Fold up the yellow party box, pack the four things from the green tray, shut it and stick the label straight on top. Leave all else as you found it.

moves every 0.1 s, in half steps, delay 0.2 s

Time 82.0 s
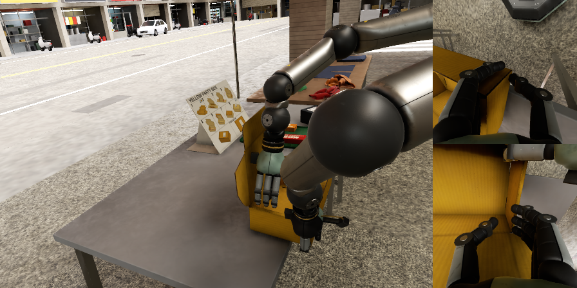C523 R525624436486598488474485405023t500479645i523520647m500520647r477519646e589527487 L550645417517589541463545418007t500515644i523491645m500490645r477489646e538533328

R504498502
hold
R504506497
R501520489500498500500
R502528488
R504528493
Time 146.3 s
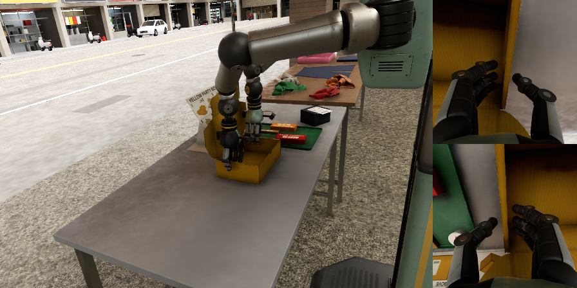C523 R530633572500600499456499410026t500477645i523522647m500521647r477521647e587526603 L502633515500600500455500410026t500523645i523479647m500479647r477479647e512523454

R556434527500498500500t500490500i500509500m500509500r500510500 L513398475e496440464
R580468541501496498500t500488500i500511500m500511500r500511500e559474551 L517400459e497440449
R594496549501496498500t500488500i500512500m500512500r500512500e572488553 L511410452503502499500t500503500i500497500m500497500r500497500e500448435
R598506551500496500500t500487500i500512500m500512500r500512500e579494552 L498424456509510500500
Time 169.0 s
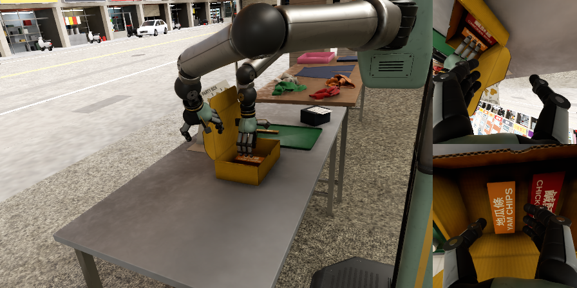C523 R521631545500600500455500411066t500457645i523541647m500541647r477541647e573526585 L480591497508580559406526476090t500555645i523447647m500447647r477447647e520508398

R542464571501472498500t500494500m500507500r500506500
R548486581501466498500i500505500m500505500
R550496582500464500500e547480561
R551498583500464500500e551476558
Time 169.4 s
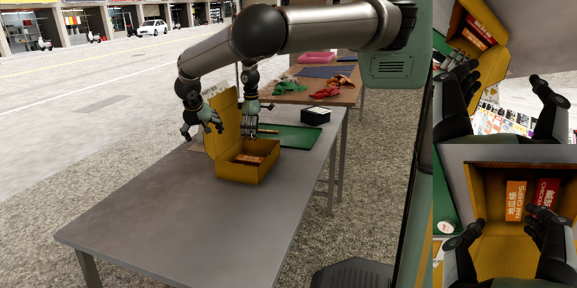C523 R527617554500600500466500406073t500454645i523545647m500545647r477545647e580516596 L479591497508580559407526476090t500555645i523447647m500447647r477447647e520508398

R550498582500464500500
R548498581500464500500
R550500582500464500500
R540500579500464500500
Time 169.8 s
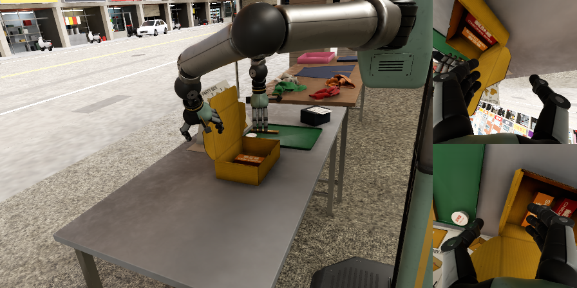C523 R537616572500600500493500400078t500451645i523547647m500547647r477547647e591511609 L479591497508580559406526476090t500555645i523447647m500447647r477447647e520508398

R527502575500464500500
R511504566501464498500
R495504563503466499500
R478504556502466501500e488492492
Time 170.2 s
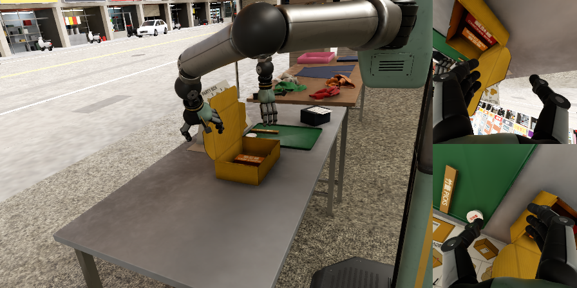C523 R545617588500600499520499402078t500451645i523547647m500547647r477547647e603509617 L480591497508580559406526476090t500555645i523447647m500447647r477447647e520508398

R466506552500464500500
R456506549500464500500
R451508547500464500500
R453508543502466501500e462520473
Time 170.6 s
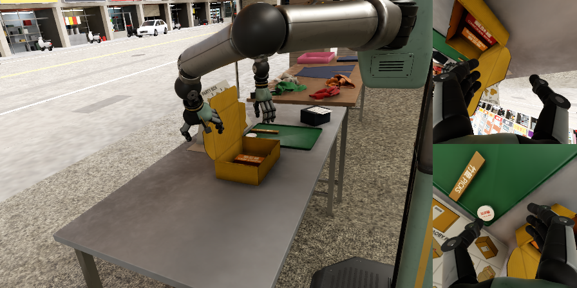C523 R541618601500600500545500411078t500451645i523547647m500547647r477547647e602507617 L480591497508580559406526476090t500555645i523447647m500447647r477447647e520508398

R457508539501468503500e467524476
R476504524500480500500e475516483
R494500508
hold
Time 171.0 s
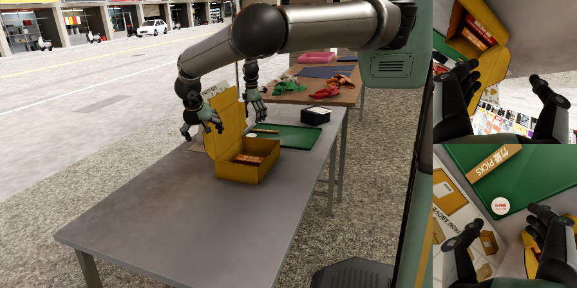C523 R530620611500600500566500425078t500451645i523547647m500547647r477547647e595510612 L479591497508580559407526476090t500555645i523447647m500447647r477447647e520508398

hold
hold
hold
R504500502
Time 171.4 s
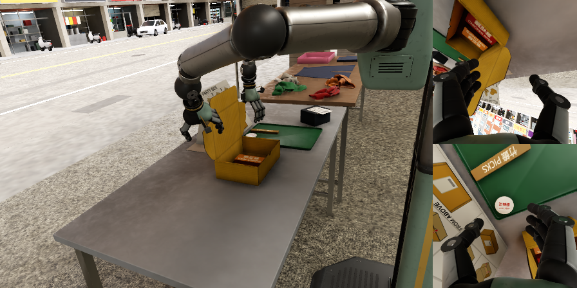C523 R529620612501600500568499427078t500451645i523547647m500547647r477547647e594511611 L480591497508580559406526476090t500555645i523447647m500447647r477447647e520509397

hold
R504500500
hold
hold
hold
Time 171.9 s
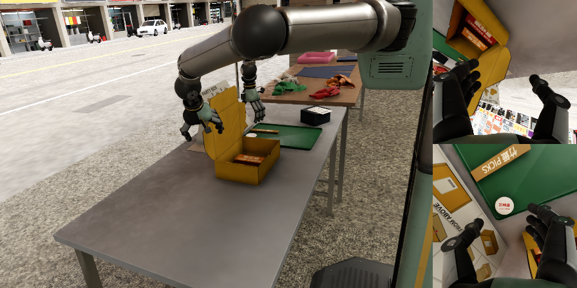C523 R529620612501600500568500427078t500451645i523547647m500547647r477547647e594511611 L480591497508580559406526476090t500555645i523447647m500447647r477447647e520509398

R500526500t500504500i500497500m500497500r500497500
R498556499i500499500m500499500r500499500
R498578499t500507500i500498500m500497500r500497500
R499580502t500502500i500498500
R503570499
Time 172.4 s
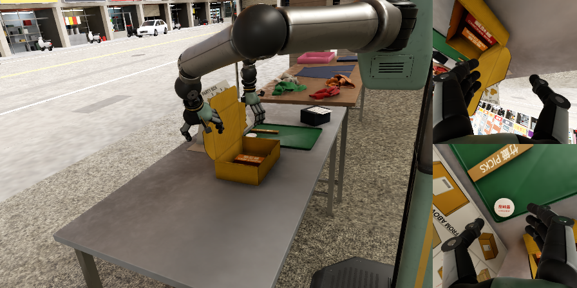C523 R529626612501600500568499427075t500453645i523546647m500546647r477546647e592515610 L480591497508580559406526476090t500555645i523447647m500447647r477447647e520509398

R503552499t500499500e492548480
R503538499501502503500e494544486
R504532500t500501500i500499500m500499500r500498500
R504520500t500505500i500495500m500495500r500495500
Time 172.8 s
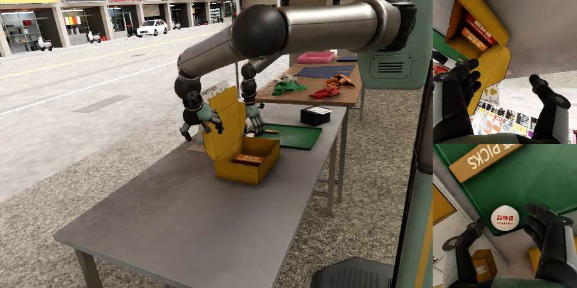C523 R528642612501600500568499427071t500456645i523544647m500544647r477544647e589526606 L479591497508580559407526476090t500555645i523447647m500447647r477447647e520509398

R505516498t500505500
Ri500495500m500495500r500495500
Rt500505501i500495500m500495500r500495500
Rt500505501i500495500m500495500r500495500
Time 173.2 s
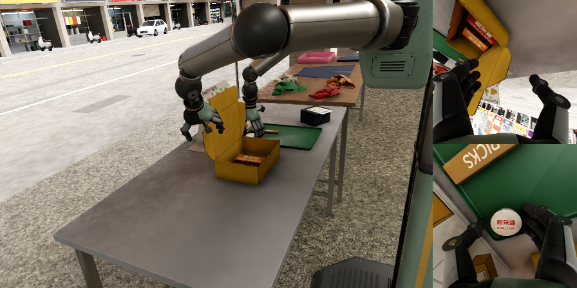C523 R528644612498600502567503426066t500457644i523541647m500541647r477541647e590529605 L480591497507580559406526476090t500555645i523447647m500447647r477447647e520508398

Rt500505501i500495500m500495500r500495500
Rt500505501i500495500m500495500r500495500
Ri500495500m500495500r500495500
Ri500495500m500495500r500495500
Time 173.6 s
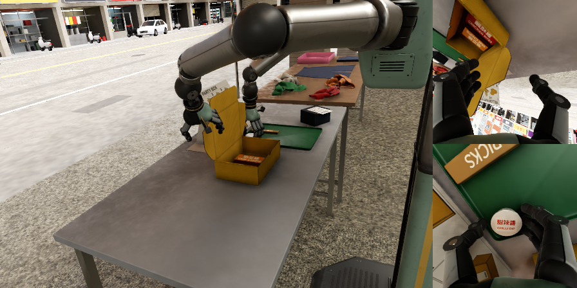C523 R527644613497600502567503426059t500459644i523536647m500536647r477536647e590529606 L480591497508580559406526476090t500555645i523447647m500447647r477447647e520508398

Rt500505501i500494500m500495500r500495500
Ri500494500m500494500r500495500
Ri500494500m500494500r500495500
Rt500501501i500494500m500499500r500495500
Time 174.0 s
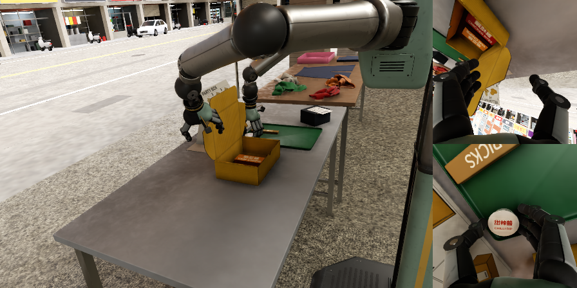C523 R527644613497600502567503426054t500460645i523531647m500531647r477530647e590529606 L480591497508580559406526476090t500555645i523447647m500447647r477447647e520508398

Ri500494500r500495500
Rt500501500i500494500r500495500
R509510496i500494500r500495500
R509492496t500501500i500494500r500494500
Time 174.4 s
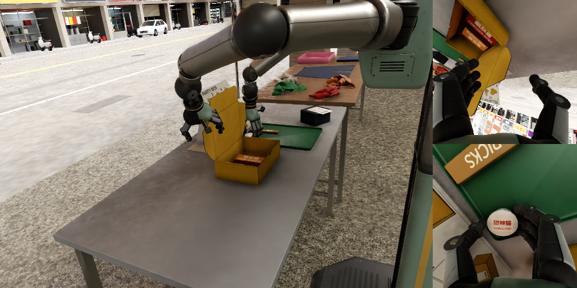C523 R528644613497600502567503426053t500459645i523524647m500529647r477525647e590529606 L480591497508580559406526476090t500555645i523447647m500447647r477447647e520508398

R506466497t500501501i500494500r500500499
R502426501i500494499r500501499
R504398500t500501500i500494499
R505394498t500504499i500499499m500497499r500496499
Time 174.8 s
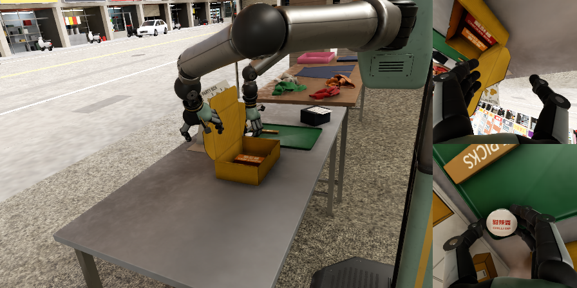C523 R528642612499600501568501426054t500458645i523517647m500529647r477521647e591527607 L479591497508580559407526476090t500555645i523447647m500447647r477447647e520509398

R505410498t500508499i500498499m500496499r500494499
R502446501t500508499m500496499
hold
Ri500497499
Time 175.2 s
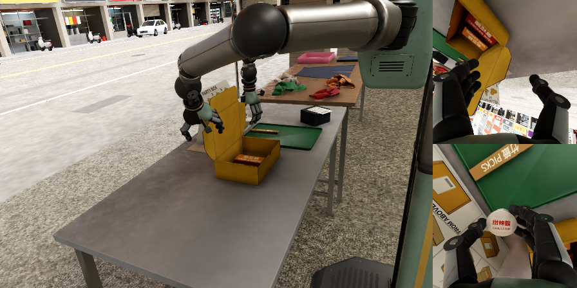C523 R529621612499600500568501427052t500458645i523515647m500528647r477521646e595515612 L480591497507580559406526476090t500555645i523447647m500447647r477447647e520508398

hold
R509496496500498500500
R533494476500490500500
R555492454500482500500e529480522
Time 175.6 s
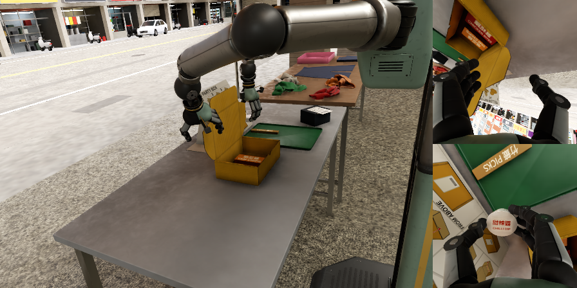C523 R528619612500600500568500426051t500459645i523515646m500528647r477521646e595514612 L479591497508580559407526476090t500555645i523447647m500447647r477447647e520508398

R571490438500478500500
R572488427500476500500
R552492412498476499500
R522494401498478499500
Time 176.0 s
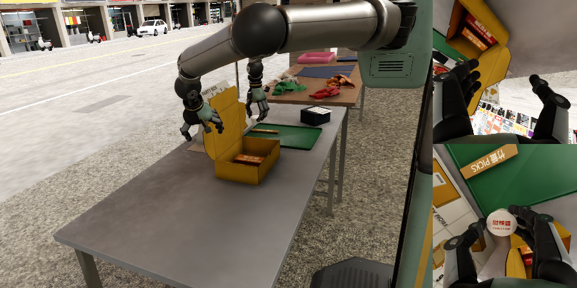C523 R538618603500600500576500435051t500459645i523515646m500528647r477521646e601510616 L480591497508580559406526476090t500555645i523447647m500447647r477447647e520508398

R491498396498482499500
R464502400500488500500
R451502403500492500500e423506435
R450506406498492499500
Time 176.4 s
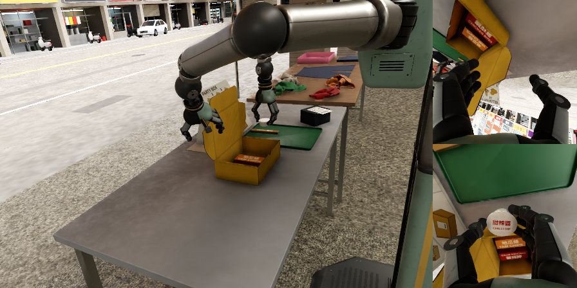C523 R544617583500600500585500448051t500459645i523515646m500528647r477521646e599509615 L480591497508580559406526476090t500555645i523447647m500447647r477447647e520508398

R455524418497492501500
R465550432499494502500
R481576459
R496592487i500499499
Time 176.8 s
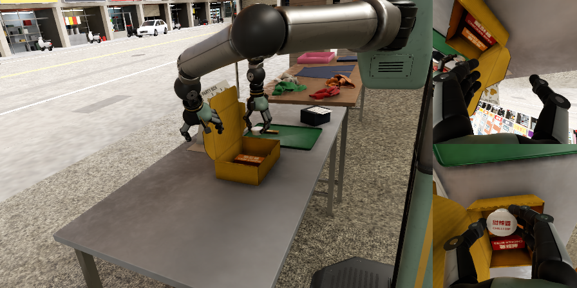C523 R532620563501600500588499453051t500459645i523515646m500528647r477521646e584512602 L479591497508580559407526476090t500555645i523447647m500447647r477447647e520509398

R503588499
R504570505
R504550502
R504536502t500505499i500499500r500496499
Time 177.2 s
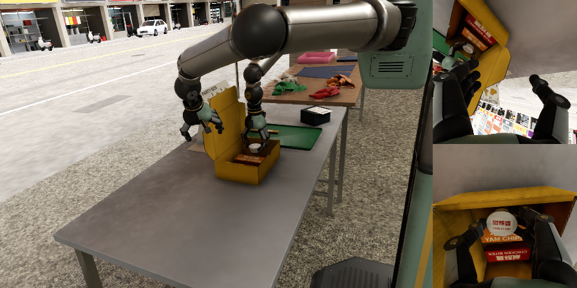C523 R529638558501600500589499454051t500459645i523515646m500528647r477521646e579525594 L479591497508580559407526476090t500555645i523447647m500447647r477447647e520509398

R503518499t500502500m500499500r500499500
R504506502t500499500i500501500m500501500r500501500
Rt500498500r500502500
R504500502t500497500i500502500m500502500r500503500
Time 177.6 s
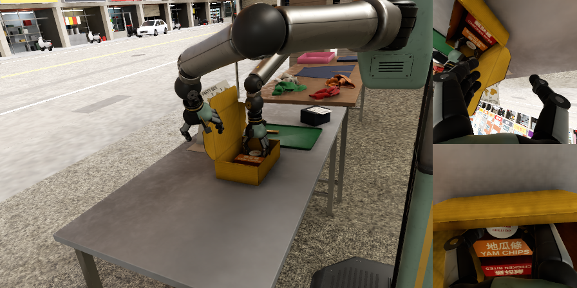C523 R529646558500600500589500454049t500460644i523515646m500527646r477520646e579530592 L480591497508580559406526476090t500555645i523447647m500447647r477447647e520508398

Ri500503500m500503500r500503500
Rt500494500i500509500m500508500r500509500
Rt500492500i500516500m500513500r500515500
Rt500491500i500520500m500512500r500518500
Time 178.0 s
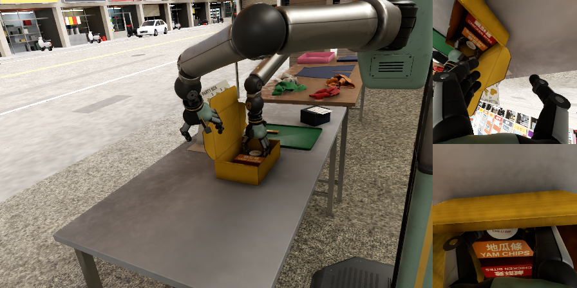C523 R529647558500600500589500454053t500458645i523517646m500529646r477523646e579530592 L479591497508580559407526476090t500555645i523447647m500447647r477447647e520509398

Rt500494500i500519500m500509500r500513500
R502496501t500498500m500504500
hold
Rt500502500
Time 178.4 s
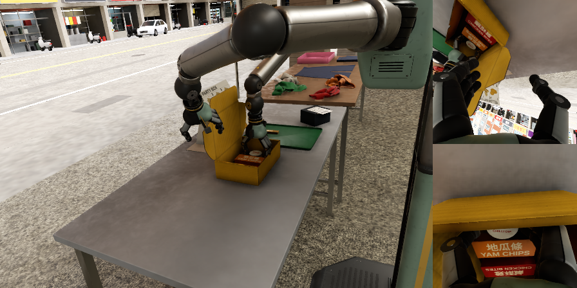C523 R529647558500600500589500454073t500450645i523535646m500541646r477539647e579530592 L479591497508580559407526476090t500555645i523447647m500447647r477447647e520509398

Rt500503500
Rt500503500
R504478502t500504500
R502444501e498460508
R502412501t500504500
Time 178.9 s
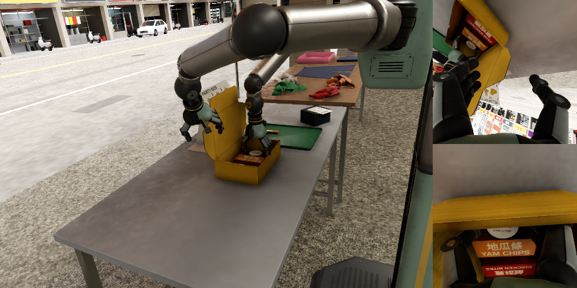C523 R529646558500600500589500454073t500452645i523542646m500542646r477541646e579530592 L479591497508580559406526476090t500555645i523447647m500447647r477447647e520509398

R502396501
R509400509501506498500t500503500i500496500m500496500r500496500
R517412524500518500500t500506500i500495500m500495500r500495500
R524440540500528500500t500509500m500495500r500495500
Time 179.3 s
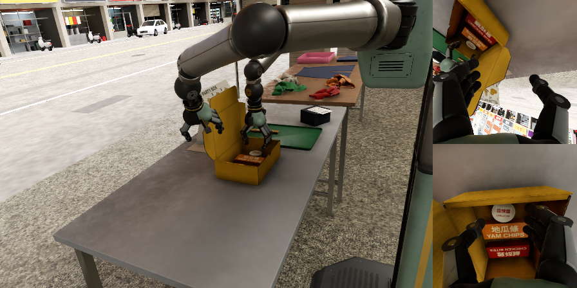C523 R529630558500600500589500454069t500455645i523542646m500542646r477541646e580519596 L479591497508580559407526476090t500555645i523447647m500447647r477447647e520508398

R531472550498534499500t500505500i500495500m500495500r500495500
R532490551498538499500t500505500i500495500m500495500r500495500
R532498551501538498500t500505500m500495500r500495500
R532500551501538498500t500503500i500499500m500499500r500499500e532498530
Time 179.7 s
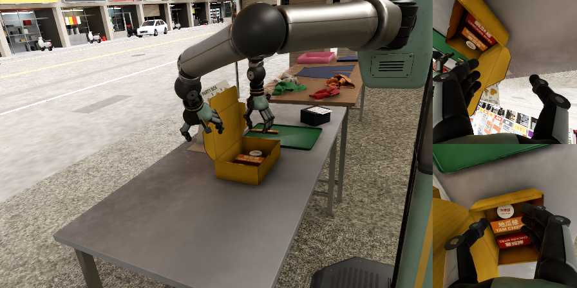C523 R534617565500600500579500439058t500461645i523537646m500537647r477537646e587512605 L480591497508580559406526476090t500555645i523447647m500447647r477447647e520508398

R532498551500538500500t500507499i500498500m500498500r500498500
R533498553500538500500t500502500r500499500
R532500555500538500500t500502500m500498500r500498500
R530500556500538500500t500499500m500499500r500499500
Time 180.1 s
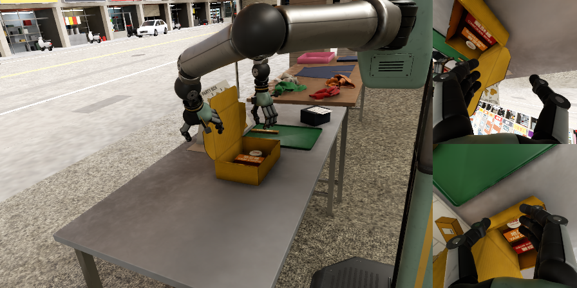C523 R540616576500600500558500419051t500465645i523534646m500534647r477533647e595512612 L479591497508580559407526476090t500555645i523447647m500447647r477447647e520508398

R525500556500538500500
R521502558500538500500
R520502562500538500500
R515502566500538500500
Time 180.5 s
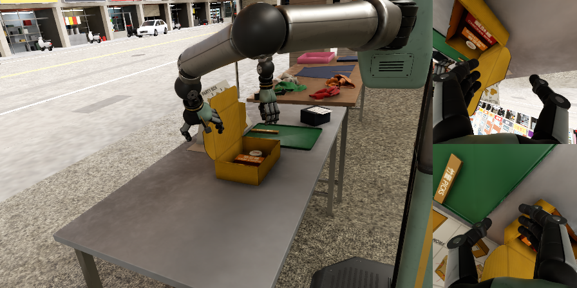C523 R546617588500600500532500405048t500467644i523533646m500532647r477532647e605513619 L480591497508580559406526476090t500555645i523447647m500447647r477447647e520508398

R511504569500538500500
R510506573500538500500e517502511
R504506574502538501500
R500504579502538501500
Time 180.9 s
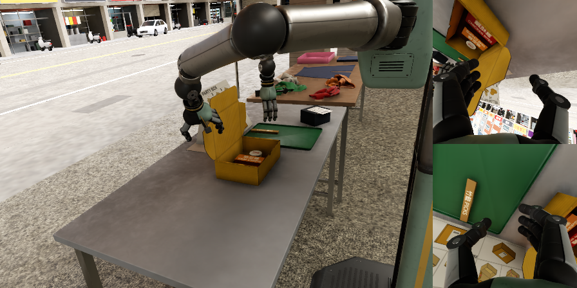C523 R549617602500600499504499400049t500466644i523533646m500532647r477532647e613515623 L480591497508580559406526476090t500555645i523447647m500447647r477447647e520508398

R499506580501538498500
R497506580500536500500
R497506575502534501500
R500504556502526501500
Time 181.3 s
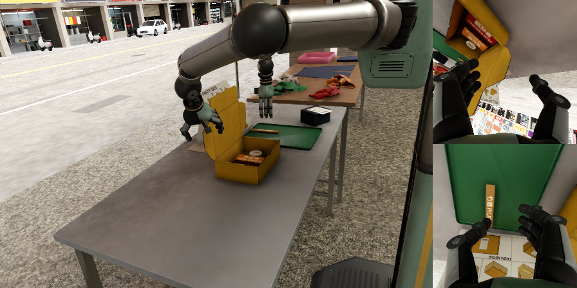C523 R549619619500600500475500403049t500466644i523533646m500532647r477532647e615516624 L480591497508580559406526476090t500555645i523447647m500447647r477447647e520508398

R501502525500512500500
hold
hold
hold
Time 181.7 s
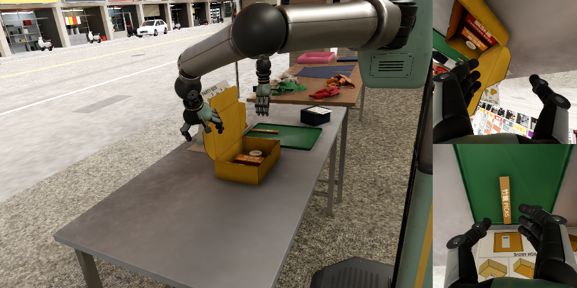C523 R548620631500600499458499409049t500466644i523532646m500532647r477532647e615517624 L480591497508580559406526476090t500555645i523447647m500447647r477447647e520508398

hold
hold
R501498498
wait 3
R501526498t500503500i500497500m500497500r500497500
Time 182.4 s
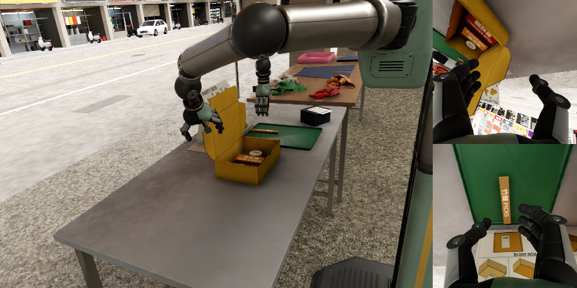C523 R548620631500600500458500409049t500466644i523532646m500532647r477532647e615517624 L480591497508580559406526476090t500555645i523447647m500447647r477447647e520508398

R498556499t500501500i500499500m500499500r500499500
R498576499500498500500t500504500i500498500m500497500r500498500
R497580501t500502500i500498500r500498500
R500570500t500501500i500499500m500499500r500499500e474536480
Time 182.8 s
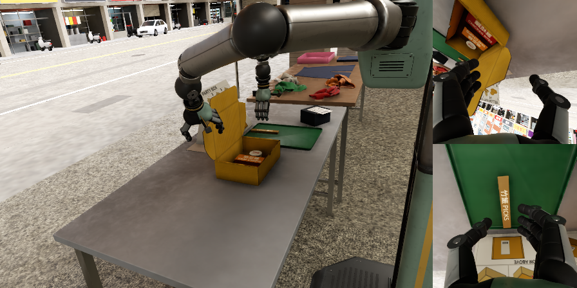C523 R547628631500600499458500409046t500467644i523531646m500531647r477530647e613521623 L480591497508580559406526476090t500555645i523447647m500447647r477447647e520508398

R501552498t500504500i500498500m500497500r500497500
R503536499t500502500i500498500m500497500
R504530497t500504500i500496500m500495500r500495500
R503518499t500504500i500496500m500495500r500495500
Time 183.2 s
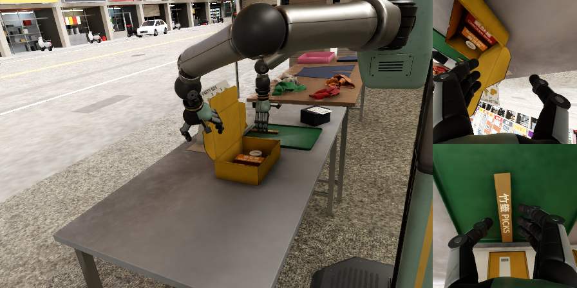C523 R547643631500600499459499409041t500470644i523530646m500529647r477529647e608528619 L480591497508580559406526476090t500555645i523447647m500447647r477447647e520508398

Ri500496500m500495500r500495500
Rt500504500i500496500m500495500r500495500
Rt500504500i500496500m500495500r500495500
Ri500496500m500495500r500495500
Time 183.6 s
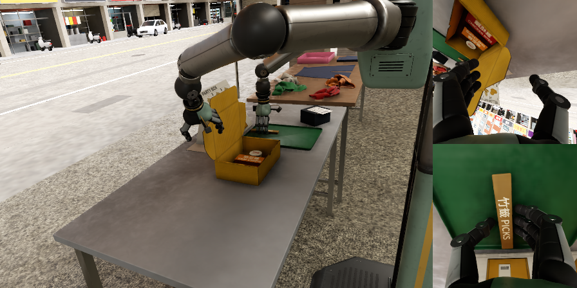C523 R547646631500600499459500409032t500474644i523525646m500523647r477523647e607531618 L480591497508580559406526476090t500555645i523447647m500447647r477447647e520508398

Rt500504500i500496500m500495500r500495500
Rt500504500i500496500m500495500r500495500
Rt500499500i500496500m500498500r500495500
Ri500496501m500500499r500500499
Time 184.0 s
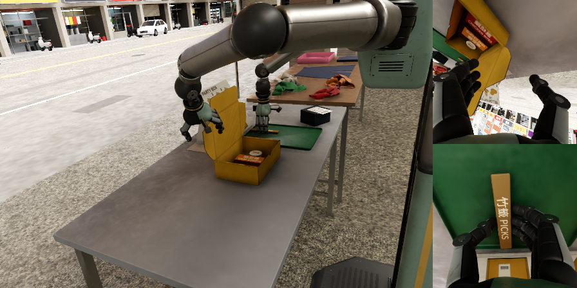C523 R547646631500600500459500409024t500477645i523521646m500518647r477518647e607531618 L480591497508580559406526476090t500555645i523447647m500447647r477447647e520508398

Ri500496500r500501499
Ri500495500m500501500r500501500
Rt500502500i500499500m500499500r500499500
Rt500505499i500499499m500497500r500497500
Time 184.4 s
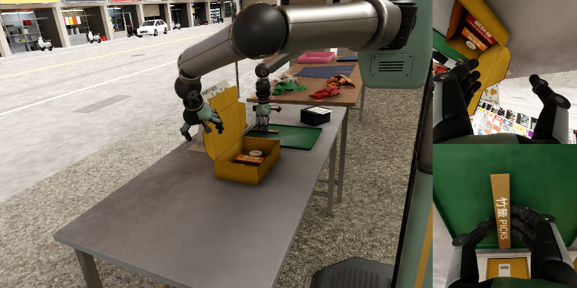C523 R547646631500600500459500409025t500475645i523517647m500518646r477517646e607531618 L480591497508580559406526476090t500555645i523447647m500447647r477447647e520508398

Rt500509498i500498499m500495499r500495499
Ri500496499
R503494499t500508498i500495499m500496499r500495499
R503476499t500508498
R502450501m500495499
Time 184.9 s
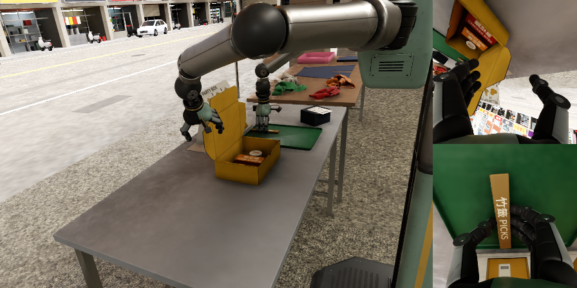C523 R547646631500600500459500409022t500477645i523517647m500517646r477516647e607531618 L480591497508580559406526476090t500555645i523447647m500447647r477447647e520508398

R502422501
R501402498
R501400498
R502414501
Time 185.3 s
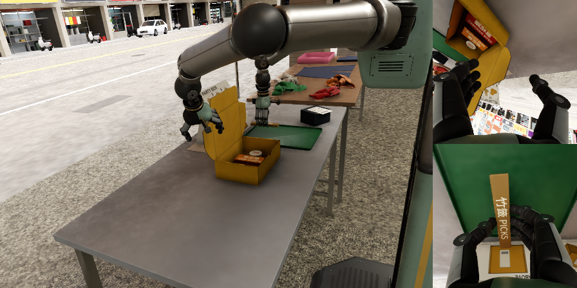C523 R547633631500600500458500409022t500477645i523517647m500516647r477516647e610526621 L480591497508580559406526476090t500555645i523447647m500447647r477447647e520508398

R503450499
hold
R501498498
hold
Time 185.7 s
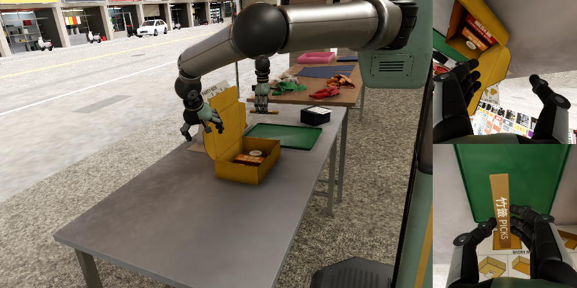C523 R547619631500600500458500409022t500477645i523516647m500516647r477516647e614517623 L480591497508580559406526476090t500555645i523447647m500447647r477447647e520508398

R503498495500496500500e491492495
R504496475500480500500
R507494452500462500500
R509494439500452500500
